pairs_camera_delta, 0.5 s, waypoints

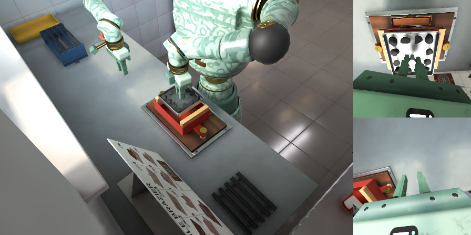R -228 -202 1043, 5 62 78, -62 -59 51, 27. L 15 -89 928, 5 62 78, 40 71 -58, 17. Base. Camera 828, -5 -62 -78

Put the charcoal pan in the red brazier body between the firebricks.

R: position x=+0 y=+0 z=+0 | L: position x=+2 y=+18 z=+23 rotation rx=-0.2 ry=+0.1 rz=+0.3 grip=-17 | base forward=+0 left=+0 turn_left=+0.0
